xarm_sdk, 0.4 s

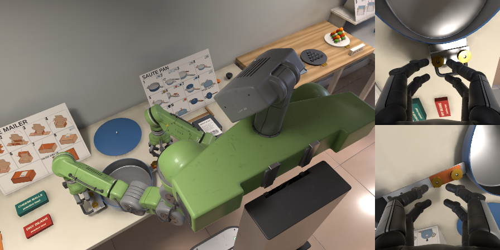R 496 122 922, 0 -1 -100, 27 96 0, 33, tips 18 -25 146, 18 24 146, -18 21 146, -18 -21 146. L 472 510 895, 0 0 -100, -99 12 0, 33, tips 18 24 146, 18 -25 146, -18 -24 147, -18 24 147. Base. Camera -262 354 2041, 57 -28 -77, -48 -88 -3
right.set_servo_cartesian([495.6, 122.4, 922.5, -179.8, 0.3, 164.2])
right.set_gripper_position(224)
right.move_thumb(17.6, -25.2, 146.1)
right.move_index(18.4, 24.1, 146.2)
right.move_middle(-18.4, 20.5, 146.0)
right.move_ring(-18.4, -21.2, 146.2)
left.set_servo_cartesian([471.7, 510.3, 894.7, -179.9, -0.2, -97.2])
left.set_gripper_position(222)
left.move_thumb(18.5, 24.2, 146.4)
left.move_index(18.4, -24.7, 146.2)
left.move_middle(-18.4, -23.7, 146.7)
left.move_ring(-18.4, 23.9, 146.7)
base.move(0.0, 0.0, 0.0)

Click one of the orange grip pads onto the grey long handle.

right.set_servo_cartesian([496.1, 122.1, 922.7, -179.7, 0.2, 164.2])
right.set_gripper_position(215)
right.move_thumb(18.1, -24.7, 146.5)
right.move_index(18.4, 23.8, 146.1)
right.move_middle(-18.4, 23.0, 146.0)
right.move_ring(-18.4, -23.4, 146.2)
left.set_servo_cartesian([471.6, 510.5, 883.4, -179.7, -0.1, -97.2])
left.set_gripper_position(218)
left.move_thumb(18.5, 24.4, 146.4)
left.move_index(18.4, -24.6, 146.4)
left.move_middle(-18.4, -22.9, 146.6)
left.move_ring(-18.4, 24.0, 146.7)
base.move(0.0, 0.1, 0.0)
